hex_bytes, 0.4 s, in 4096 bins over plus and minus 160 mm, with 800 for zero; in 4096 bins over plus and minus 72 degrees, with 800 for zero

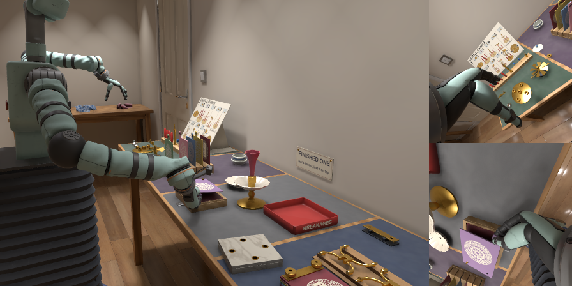R -52 422 1061, 20 19 96, 0 98 -19, 0, tips 13 35 104, 17 44 105, 2 43 105. L -508 184 1795, 0 100 0, -88 0 -47, 81, tips 13 10 103, 18 -89 104, 3 -90 105. Base. Camera 1289, 0 23 97, 100 0 0

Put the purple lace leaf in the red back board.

7E386B815800800800FFF800800800800800800800800800800800800800800800000800800800800800800800800800800800800
